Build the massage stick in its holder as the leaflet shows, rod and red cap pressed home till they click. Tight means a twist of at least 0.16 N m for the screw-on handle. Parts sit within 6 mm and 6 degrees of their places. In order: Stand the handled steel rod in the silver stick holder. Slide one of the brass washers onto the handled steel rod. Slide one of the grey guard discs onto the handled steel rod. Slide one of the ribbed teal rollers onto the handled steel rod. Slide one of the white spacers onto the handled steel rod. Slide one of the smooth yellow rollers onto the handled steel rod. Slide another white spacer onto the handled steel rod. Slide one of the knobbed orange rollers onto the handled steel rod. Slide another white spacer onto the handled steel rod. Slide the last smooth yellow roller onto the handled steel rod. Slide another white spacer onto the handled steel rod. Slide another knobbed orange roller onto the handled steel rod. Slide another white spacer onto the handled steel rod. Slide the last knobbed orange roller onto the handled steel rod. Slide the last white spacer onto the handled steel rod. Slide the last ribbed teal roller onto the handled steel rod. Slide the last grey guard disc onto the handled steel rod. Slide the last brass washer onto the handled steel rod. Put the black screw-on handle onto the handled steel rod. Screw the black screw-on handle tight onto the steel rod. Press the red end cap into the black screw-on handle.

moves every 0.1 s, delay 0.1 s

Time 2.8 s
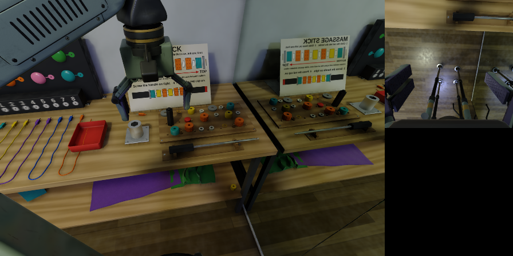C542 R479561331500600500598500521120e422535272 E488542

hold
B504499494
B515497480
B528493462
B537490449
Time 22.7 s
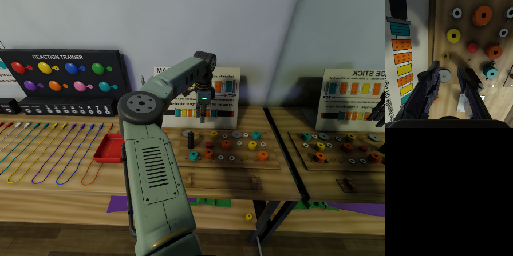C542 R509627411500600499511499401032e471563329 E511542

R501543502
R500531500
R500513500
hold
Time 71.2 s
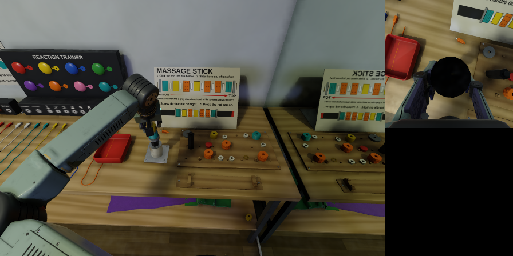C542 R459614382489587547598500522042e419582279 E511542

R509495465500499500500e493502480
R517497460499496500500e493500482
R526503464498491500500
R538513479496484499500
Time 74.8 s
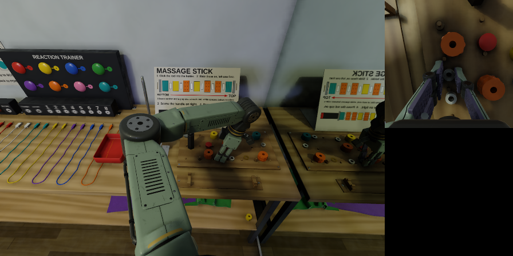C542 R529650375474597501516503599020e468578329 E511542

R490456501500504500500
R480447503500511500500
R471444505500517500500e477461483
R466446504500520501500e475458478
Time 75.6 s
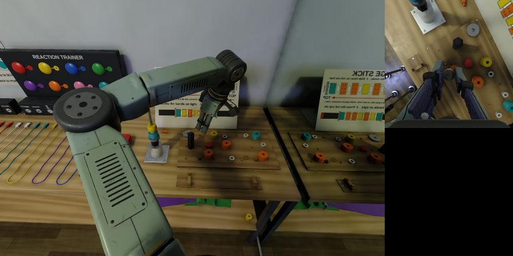C542 R507607378476596513554502584020e452554316 E511542

R463446505501521501500
R464447505500520501500
R463445505500521501500
R463447505501521501500
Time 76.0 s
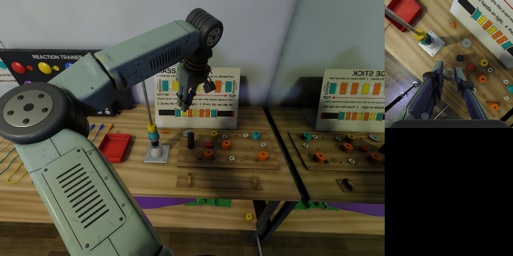C542 R491583380481596521577501564020e443545304 E511542

R462446505501522501500
R462447505501524501500
R463455505501521501500
R461467505501514501500
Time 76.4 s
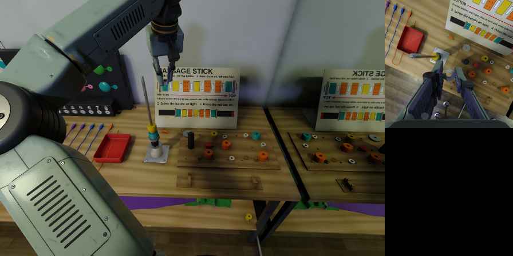C542 R475560381488595527594501534020e439540296 E511542

R464481505501507500500
R468491504501505500500
R478497503500504501500
R489499502
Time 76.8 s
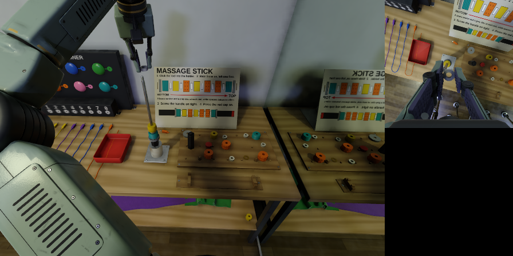C542 R461553383492595530597501523020e437539292 E511542

hold
R501500500
hold
hold
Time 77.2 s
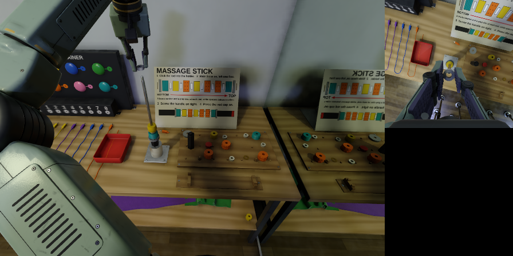C542 R459553383491595529598502522020e436539292 E511542

R500509500
R500518500
R500520500
R500519500
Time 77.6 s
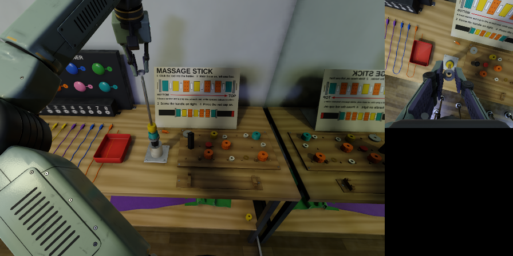C542 R459558383491595529598502522020e435541291 E511542

R500522499503500500500
R500528499506500501500
R500532499510500502500
R500536499511500502500e479529481
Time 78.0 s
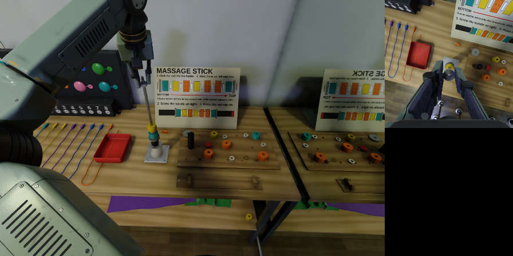C542 R459568383490593535597502522020e430547288 E511542

R500540499510500501500
R500543499507500501500
R500545500
R500544500
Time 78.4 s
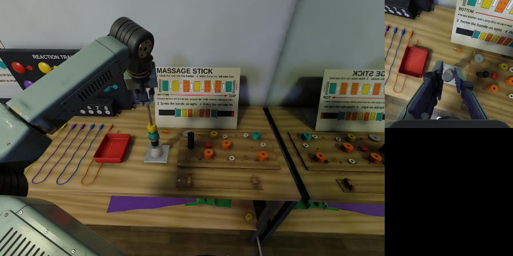C542 R459586382488587547597502523020e422559281 E511542

R500544500
R500542500
R500534500
R500521500
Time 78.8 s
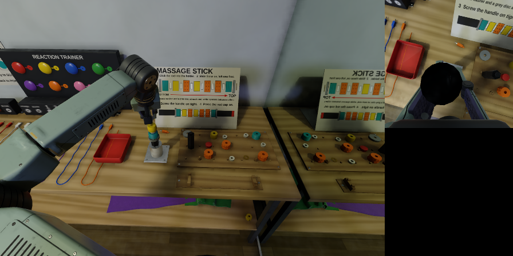C542 R459604383488587547597501523019e420568279 E511542

R500511500
R500503500
hold
hold
R500500500501500500529
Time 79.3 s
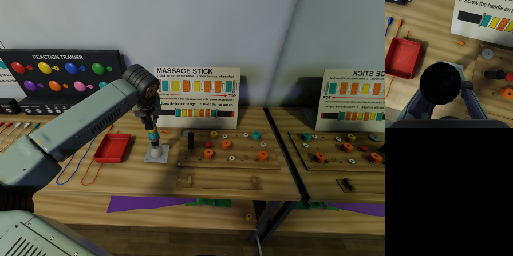C542 R459608383488587547597501522019e419571279 E511542

hold
hold
hold
hold
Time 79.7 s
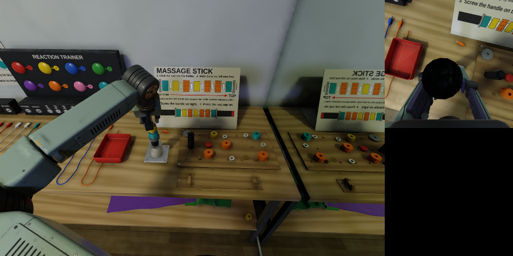C542 R459608383488587548597501523036e419571278 E511542

hold
R503498491
R507495475e495501486
R515496468
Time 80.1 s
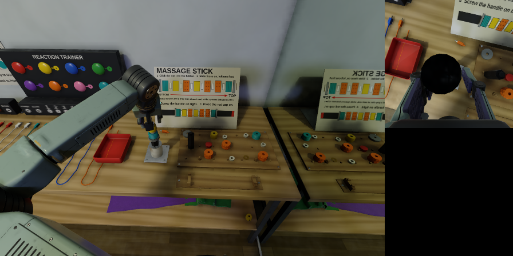C542 R460608381488587548597501523049e419571277 E511542

R527501474
R540510489
R552518504
R557522514
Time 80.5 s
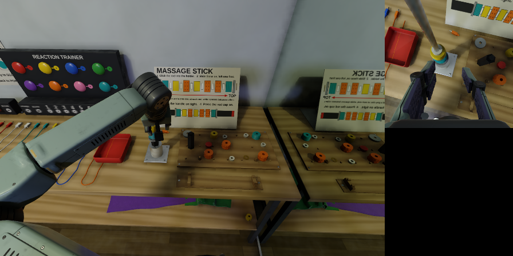C542 R471608371488587548597501523049e418571276 E511542

R559523518e526507552
R559523518500500499500
R557523517
R559523518500500499500
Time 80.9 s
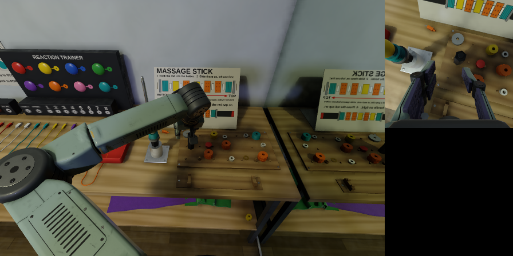C542 R495618378488587547597501523049e429573297 E511542

R557522518
R557523517e543511539
R557525517501500499500e546515536
R550527515e541516529
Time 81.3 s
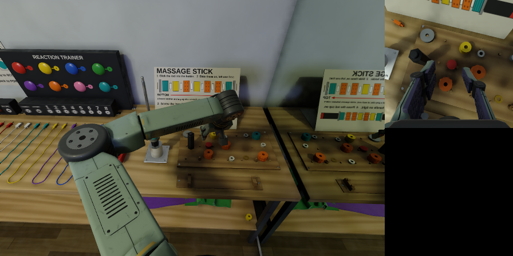C542 R520628386488587547597501523049e447575317 E511542

R538528511
R522523507
R509511503
hold
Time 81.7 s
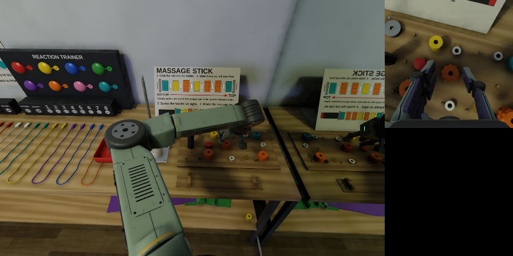C542 R537639391488587547597500523049e461581326 E511542

hold
hold
R499507500
R499515500
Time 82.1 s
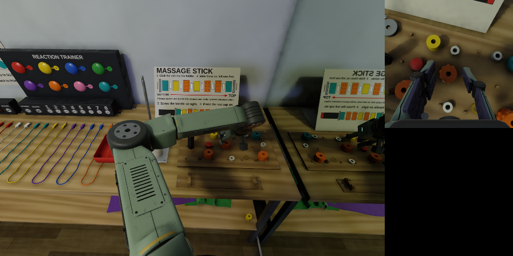C542 R537640391489587548597500523049e461582326 E511542

R500517500
R500515500500499500500
R500511500
R500508500
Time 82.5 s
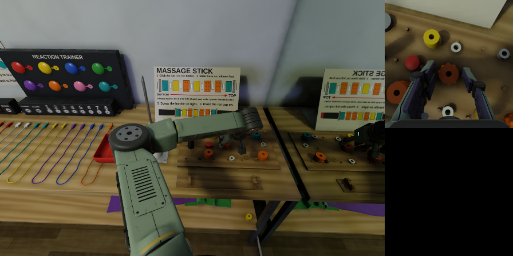C542 R537646392489587548597500524049e462584326 E511542

hold
hold
R500500500
hold
R500500500500500500484
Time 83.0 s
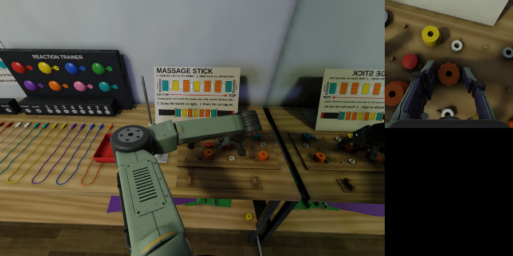C542 R537648392489587548597500524049e462585326 E511542

R500500500
hold
hold
hold
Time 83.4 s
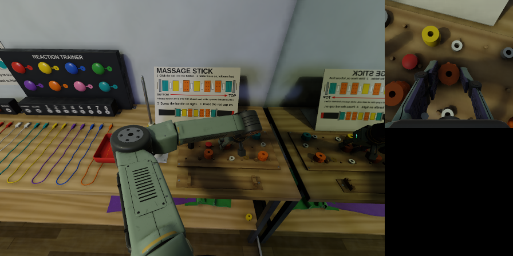C542 R537648392489587548597500524039e462585326 E511542

hold
R500497500
R498484500e497494499
R495468500e495488498
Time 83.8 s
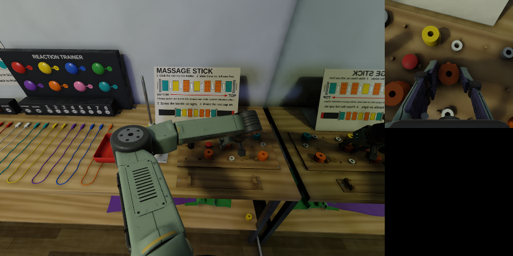C542 R537648391489587548597500524039e462585326 E511542

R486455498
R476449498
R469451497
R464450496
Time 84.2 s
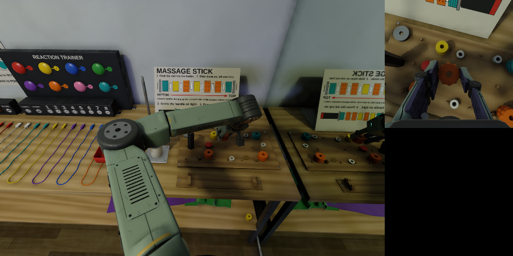C542 R531631391489587548597499524039e456578323 E511542

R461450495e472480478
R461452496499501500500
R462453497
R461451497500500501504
